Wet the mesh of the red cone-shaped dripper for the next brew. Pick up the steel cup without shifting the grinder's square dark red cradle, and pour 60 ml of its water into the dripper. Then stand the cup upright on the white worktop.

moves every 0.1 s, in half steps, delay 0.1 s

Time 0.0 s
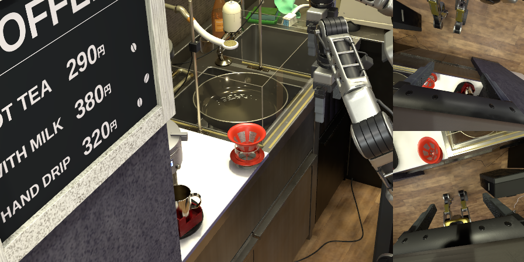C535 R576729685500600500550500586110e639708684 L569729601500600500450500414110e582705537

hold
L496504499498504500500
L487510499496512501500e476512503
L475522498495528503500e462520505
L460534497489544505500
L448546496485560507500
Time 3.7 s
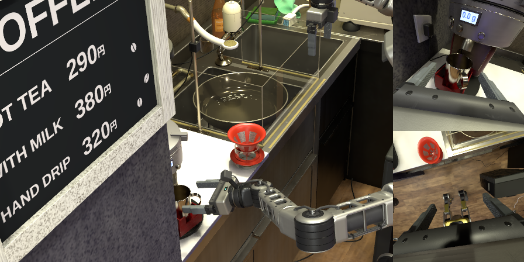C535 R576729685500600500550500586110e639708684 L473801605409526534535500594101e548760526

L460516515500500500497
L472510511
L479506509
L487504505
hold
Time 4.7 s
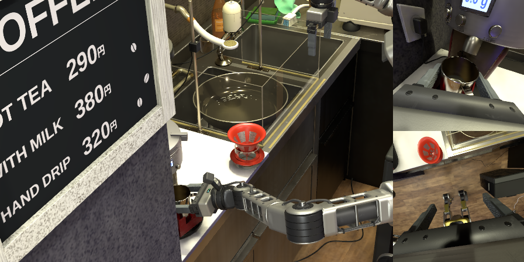C535 R576729685500600500550500586110e639708684 L464804609409526534535500594071e545762532

L500500500500500500490
L500500500500500500490
L500500500500500500490
hold
hold
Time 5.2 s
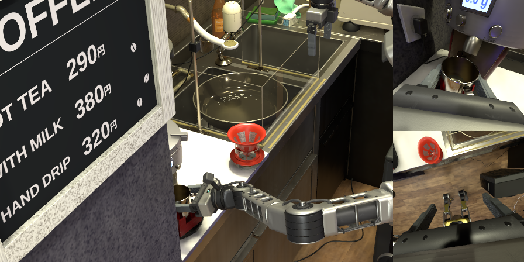C535 R576729685500600500550500586110e639708684 L464804609410526534535500594071e545762532

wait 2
L500494500503500505500
L502488500507500511500
L503486497511500514500
L507490494512500516500
L509490494513500522500
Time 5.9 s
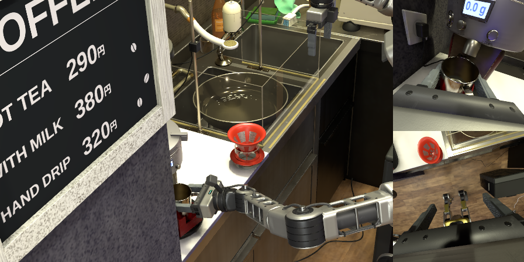C535 R576729685500600500550500586110e639708684 L465802608408515535535497594071e546765530

L511490493516500525500e501522494
L511490495514500527500
L514492497511498530500
L516492498510498533500
L518490498508498533500
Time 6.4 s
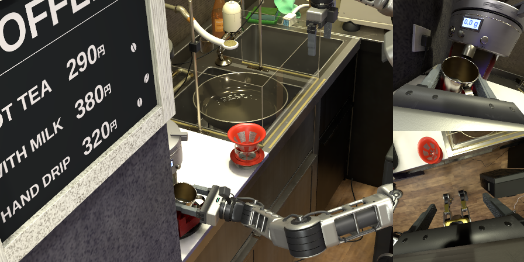C535 R576729685500600500550500586110e639708684 L468800607407486534535495593071e546773531

L519480496507498529500
L521470495505500523500
L525462492
L527460492500500500500
L529464491496500491500
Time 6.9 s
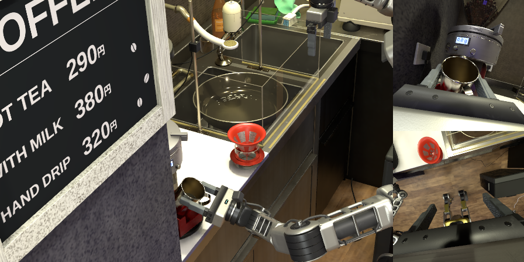C535 R575729685500600500550500586110e639708684 L474793606411470533535498593071e546775530

L534470494489500486500
L533478503481504490500
L530484516474510496500
L529488530471512498500e508474488
L532486542469514499500e500470502
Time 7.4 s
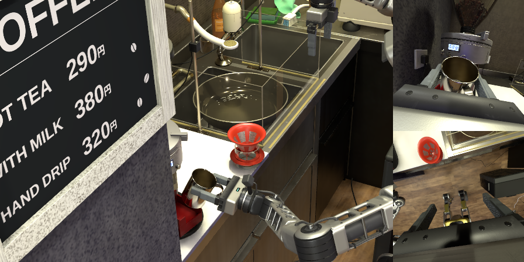C535 R576729685500600500550500586110e639708684 L482787607410484541539510591071e550769521

L533486556467514499500
L534488566469512497500
L533488574469512497500
L535486580469514499500
L536486586469514499500e483452561
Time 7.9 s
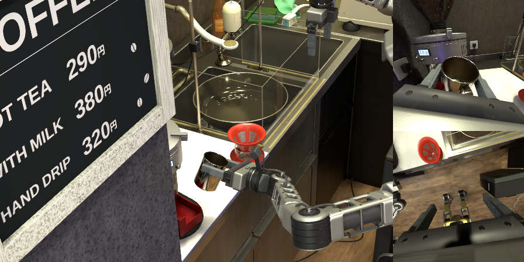C535 R576729685500600500550500586110e639708684 L491784624416500554550535579071e548760526

L535488589467514497500
L533490591467514497500
L531492591469512497500
L530494587469512499500
L529496584467514499500
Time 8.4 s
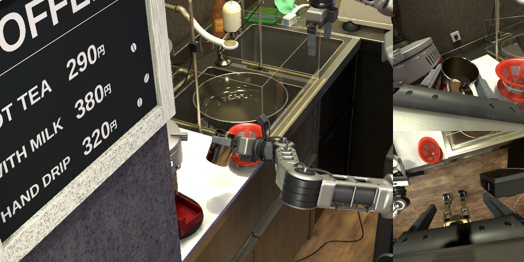C535 R576729685500600500550500586110e639708684 L501781651424522561561557555071e545744550

L528496578467514497500
L527498572469512497500
L522502561471512498500
L517502547475510499500
L513502532479508499500e512488536
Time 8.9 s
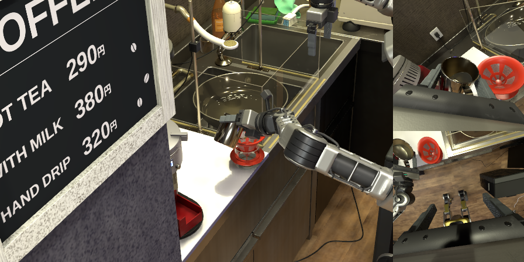C535 R576729685500600500550500586110e639708684 L507781669432541560567568530071e551732569

L511504522483506498500e505498523
L507504513489504498500
L504500507494504501500
L503498503496502501500
L500500500
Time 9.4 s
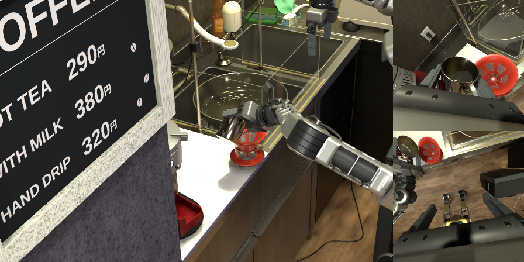C535 R576729685500600500550500586110e639708684 L509782673435548559569569520071e552731573

hold
hold
hold
hold
hold
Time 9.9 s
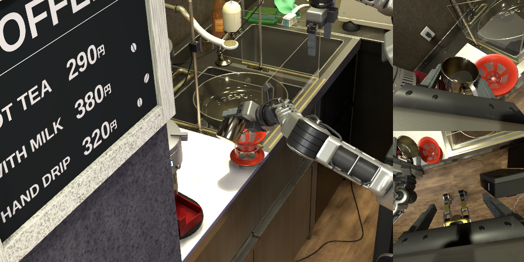C535 R576729685500600500550500586110e639708684 L509782673435548559569569520071e552731573

L500498500
hold
hold
hold
hold
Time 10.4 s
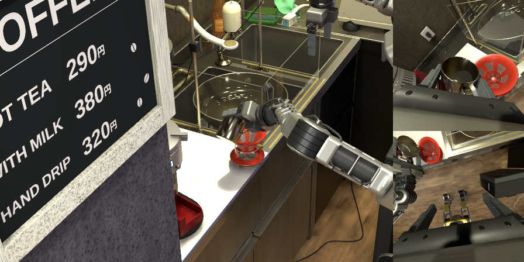C535 R576729685500600500550500586110e639708684 L509782673435548559569569520071e552731573

hold
hold
hold
L500506500493500506500
L500514500486500511500
